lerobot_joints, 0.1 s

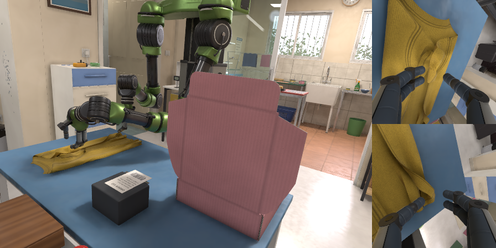R joints -31 -16 136 5 -108 125, 318 -140 816, 8 -49 -87, -9 -87 49, 35, tips 0 -27 146, 12 26 146, -12 25 146. L joints -10 14 93 62 -72 121, 581 -29 829, 9 -49 -86, 31 -81 50, 35, tips 0 27 146, 12 -25 147, -12 -26 147. Torso joints 537. Base. Camera 880 909 1188, -68 -68 -28, -72 69 8
{"right_j1.pos": -31.4, "right_j2.pos": -16.3, "right_j3.pos": 135.8, "right_j4.pos": 5.4, "right_j5.pos": -107.8, "right_j6.pos": 125.4, "right_grip.pos": 28, "right_thumb_x.pos": 0.0, "right_thumb_y.pos": -26.6, "right_thumb_z.pos": 145.6, "right_index_x.pos": 11.5, "right_index_y.pos": 25.6, "right_index_z.pos": 146.3, "right_middle_x.pos": -11.5, "right_middle_y.pos": 25.3, "right_middle_z.pos": 146.3, "left_j1.pos": -10.2, "left_j2.pos": 13.7, "left_j3.pos": 93.3, "left_j4.pos": 61.6, "left_j5.pos": -72.0, "left_j6.pos": 120.9, "left_grip.pos": 28, "left_thumb_x.pos": 0.0, "left_thumb_y.pos": 26.6, "left_thumb_z.pos": 145.7, "left_index_x.pos": 11.5, "left_index_y.pos": -25.3, "left_index_z.pos": 146.6, "left_middle_x.pos": -11.5, "left_middle_y.pos": -25.6, "left_middle_z.pos": 146.8, "t1.pos": 537.2, "forward.pos": 0.0, "left.pos": 0.0, "turn_left.pos": 0.0}

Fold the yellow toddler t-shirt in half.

{"right_j1.pos": -25.9, "right_j2.pos": -16.8, "right_j3.pos": 138.2, "right_j4.pos": 11.7, "right_j5.pos": -105.6, "right_j6.pos": 127.4, "right_grip.pos": 28, "right_thumb_x.pos": 0.0, "right_thumb_y.pos": -26.3, "right_thumb_z.pos": 145.6, "right_index_x.pos": 11.5, "right_index_y.pos": 25.6, "right_index_z.pos": 146.2, "right_middle_x.pos": -11.5, "right_middle_y.pos": 26.0, "right_middle_z.pos": 146.9, "left_j1.pos": -10.9, "left_j2.pos": 15.2, "left_j3.pos": 96.8, "left_j4.pos": 53.0, "left_j5.pos": -76.5, "left_j6.pos": 128.1, "left_grip.pos": 28, "left_thumb_x.pos": 0.0, "left_thumb_y.pos": 26.5, "left_thumb_z.pos": 145.7, "left_index_x.pos": 11.5, "left_index_y.pos": -25.1, "left_index_z.pos": 146.5, "left_middle_x.pos": -11.5, "left_middle_y.pos": -25.5, "left_middle_z.pos": 146.8, "t1.pos": 537.2, "forward.pos": 0.0, "left.pos": 0.0, "turn_left.pos": 0.0}
